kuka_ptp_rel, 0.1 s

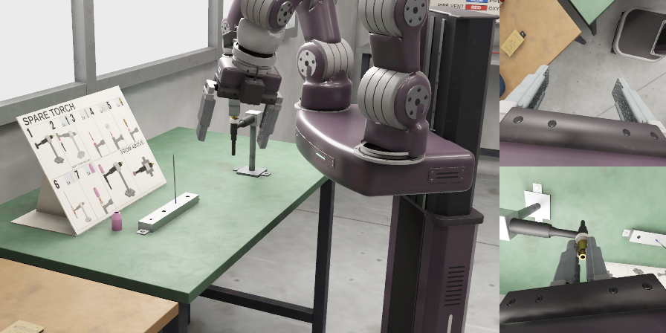R joints 66 20 18 112 0 30 -48, 199 -504 997, 0 0 -100, 31 95 0, 15. L joints 22 8 -6 128 22 48 54, 370 248 1137, 17 -23 -96, -98 -3 -17, 94. Torso joints 758. Base. Camera 617 1361 1445, -23 -92 -30, -97 23 3

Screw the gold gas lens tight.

R: PTP_REL {A1 0.16, A2 -0.04, A3 0.11, A4 -0.11, A5 0.44, A6 0.10, A7 12.37}
R: GRIP(9.7)
